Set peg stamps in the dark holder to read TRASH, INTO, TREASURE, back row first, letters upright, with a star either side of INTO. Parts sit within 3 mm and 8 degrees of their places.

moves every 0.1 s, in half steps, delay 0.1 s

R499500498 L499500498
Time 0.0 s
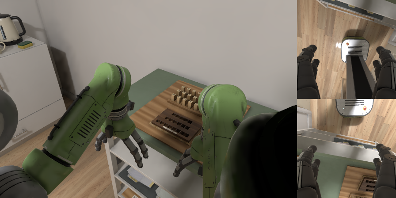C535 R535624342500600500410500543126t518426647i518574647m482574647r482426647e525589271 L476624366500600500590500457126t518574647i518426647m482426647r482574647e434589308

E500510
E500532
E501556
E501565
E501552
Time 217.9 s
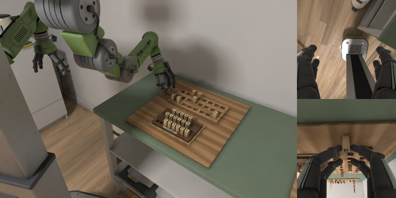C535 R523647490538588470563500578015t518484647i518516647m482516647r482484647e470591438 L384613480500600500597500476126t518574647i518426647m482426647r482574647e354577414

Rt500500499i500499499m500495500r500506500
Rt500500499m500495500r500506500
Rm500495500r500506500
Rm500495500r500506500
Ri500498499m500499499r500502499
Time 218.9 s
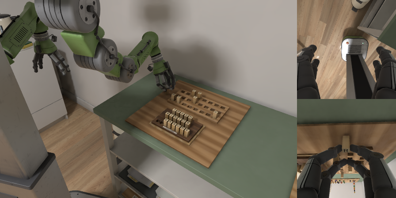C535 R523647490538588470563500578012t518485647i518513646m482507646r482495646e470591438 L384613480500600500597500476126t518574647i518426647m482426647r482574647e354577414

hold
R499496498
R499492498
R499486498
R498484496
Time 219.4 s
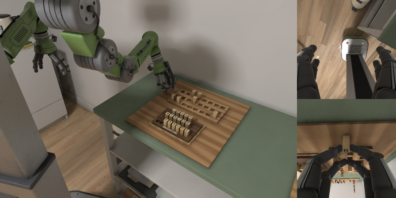C535 R523646490538588470563500578012t518486647i518514646m482507646r482495646e470591438 L384613481500600500597500476126t518574647i518426647m482426647r482574647e354577414

R498484496
R499490498
hold
R499506498
R499514498
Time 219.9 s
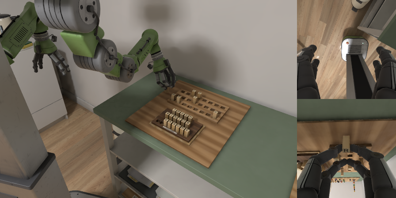C535 R523644490538588470563500578012t518486647i518514646m482507646r482495646e470591438 L384613480500600500597500476126t518574647i518426647m482426647r482574647e354577414

R499516498
R499508498
hold
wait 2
R499500498t500503499i500496499m500496499r500504499
Rt500499500i500499500m500499500r500501500
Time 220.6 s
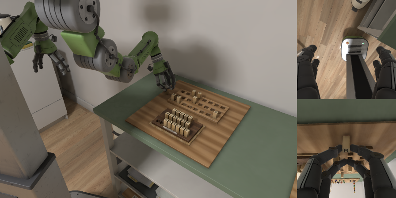C535 R523646490538588470563500577012t518486647i518514646m482507646r482495646e470591438 L384613480500600500597500476126t518574647i518426647m482426647r482574647e354577414

Ri500501500m500501500r500499500
Rt500498500i500502500m500502500r500498500
Rt500498500i500502500m500502500r500498500
Rt500497500i500503500m500503500r500497500
Rt500495500i500506500m500510500r500489500
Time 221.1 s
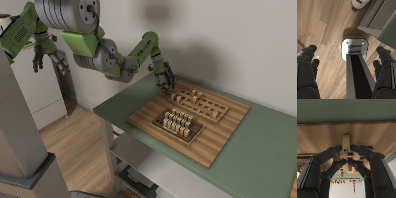C535 R524647490538588470563500578017t518483647i518516647m482509647r482492647e470591438 L384613481500600500597500476126t518574647i518426647m482426647r482574647e354577414

Rt500497500i500504500m500510500r500488500
Ri500502500
hold
R497492499
R497480499
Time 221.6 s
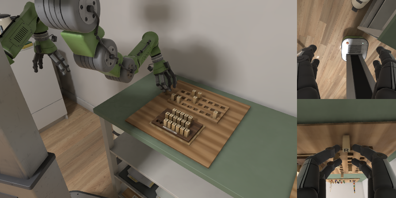C535 R524647490538588470563500578025t518479647i518520647m482519647r482481647e470591438 L384613481500600500597500476126t518574647i518426647m482426647r482574647e354577414

R499466498
R499454498
R499458498
R499476498
hold
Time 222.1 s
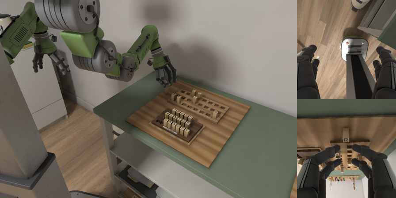C535 R523638491538588470563499578025t518479647i518520647m482520647r482480647e470590438 L383613480500600500597500476126t518574647i518426647m482426647r482574647e354577414

hold
hold
R498502496
R498506496
hold
hold
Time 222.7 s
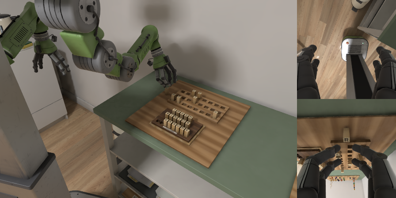C535 R523639490538588469563500577025t518479647i518520647m482520647r482480647e470590438 L384613480500600500597500476126t518574647i518426647m482426647r482574647e354577414

hold
R499508498499498498500
R499516498
R499524498
R500524500
R499524498
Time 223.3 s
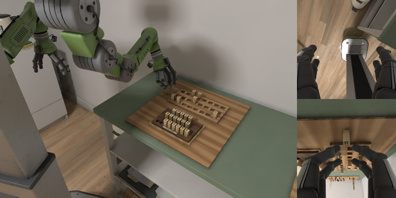C535 R523642490539587469563500578025t518479647i518520647m482520647r482480647e470591438 L384613480500600500597500476126t518574647i518426647m482426647r482574647e354577414

R499518498
R499510498
hold
hold
hold
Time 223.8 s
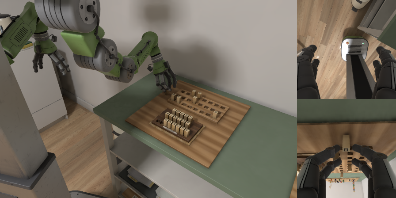C535 R524646490538587469563500578025t518479647i518520647m482520647r482480647e470591438 L384613480500600500597500476126t518574647i518426647m482426647r482574647e354577414

Rt500506500i500494500m500495500r500506500
hold
Rt500506500i500494500m500495500
Rt500506500i500494500m500495500r500506500
Rt500502500i500499500m500495500r500506500
Rt500501499i500499499m500495500r500506500
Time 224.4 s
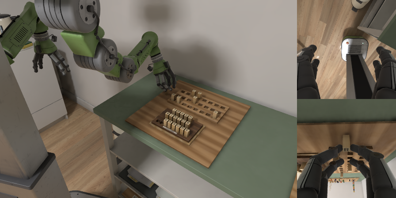C535 R524646490538587469563500578013t518486648i518515648m482513647r482487647e470591438 L384613480500600500597500476126t518574647i518426647m482426647r482574647e354577414

Rm500495500r500506500
R499500498m500495500r500506500
Rm500494500
Rt500504499i500494498m500496498r500504498
Rt500507497i500490496m500492495r500508495
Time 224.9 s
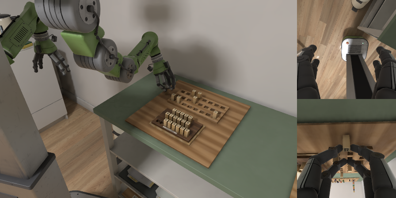C535 R524646490538587469563500578013t518486647i518515647m482507647r482494648e470591438 L384613481500600500597500476126t518574647i518426647m482426647r482574647e354577414

hold
Rt500507498i500490497r500508496
Rt500507498m500493497
hold
hold
R499496498
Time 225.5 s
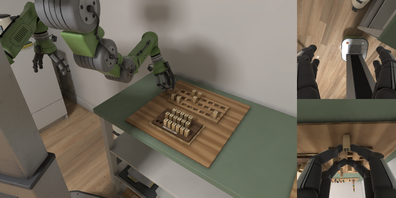C535 R524646490538587469563500578011t518487647i518514647m482507646r482495646e470591438 L384613480500600500597500476126t518574647i518426647m482426647r482574647e354577414

R499490498
R498484496
R498482496
R499486498501500502500
hold
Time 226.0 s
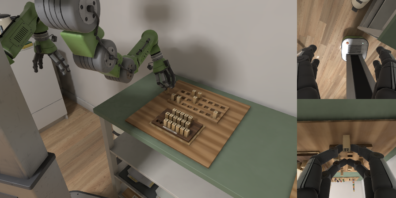C535 R524644490538587470562500578011t518487647i518514647m482507646r482495646e470591438 L384613480500600500597500476126t518574647i518426647m482426647r482574647e354577414

R499502498
R497512499
R497516499
R499512498
hold
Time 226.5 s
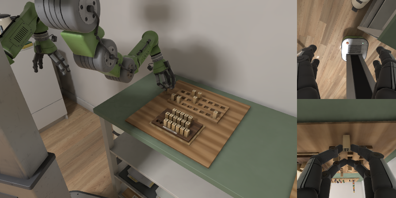C535 R524646490538587470563500578011t518487647i518514647m482507646r482495646e470591438 L384613481500600500597500476126t518574647i518426647m482426647r482574647e354577414

hold
hold
Rt500503499i500495499m500496499r500504499
R497500499t500501500i500499500m500499500r500501500
Rt500499500i500501500m500501500r500499500
Rt500498500i500502500m500502500r500498500
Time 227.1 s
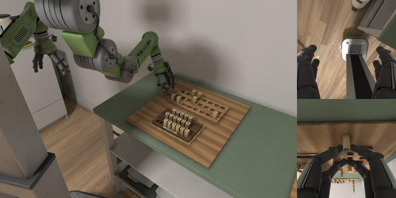C535 R523646490538587470563500578013t518486647i518515647m482508646r482494647e470591438 L384613480500600500597500476126t518574647i518426647m482426647r482574647e354577414

Rt500498499i500502499m500502499r500498499
Rt500497500i500503500m500503500r500497500
Rt500494500i500506500m500510500r500488500
Rt500496500i500504500
Ri500501499m500508500r500491500
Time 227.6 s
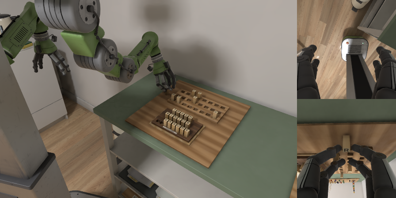C535 R523647490538587470563500578023t518481647i518520647m482514646r482487646e470591438 L384613481500600500597500476126t518574647i518426647m482426647r482574647e354577414

hold
R499492498i500499500m500502501
R499480498r500499500
R499466498
R499454498
